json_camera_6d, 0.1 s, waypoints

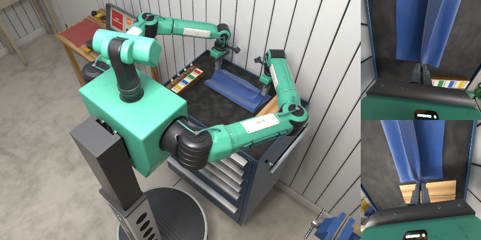R 419 -136 1509, -3 70 72, 68 -51 52, 4. L 203 -285 1643, -3 69 72, -68 51 -52, 4. Base. Camera 2175, -7 -61 -79
{"right": {"position": [0.419, -0.136, 1.509], "rotation": [-0.729, -0.507, 0.459, 0.683, -0.509, 0.523], "gripper": 0.004}, "left": {"position": [0.203, -0.285, 1.643], "rotation": [0.730, 0.509, -0.456, -0.682, 0.514, -0.520], "gripper": 0.004}, "base": [0.000, 0.000, 0.000]}

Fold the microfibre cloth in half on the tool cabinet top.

{"right": {"position": [0.430, -0.138, 1.519], "rotation": [-0.730, -0.507, 0.459, 0.683, -0.516, 0.517], "gripper": 0.000}, "left": {"position": [0.212, -0.290, 1.654], "rotation": [0.730, 0.510, -0.454, -0.682, 0.515, -0.519], "gripper": 0.000}, "base": [0.000, 0.000, 0.000]}
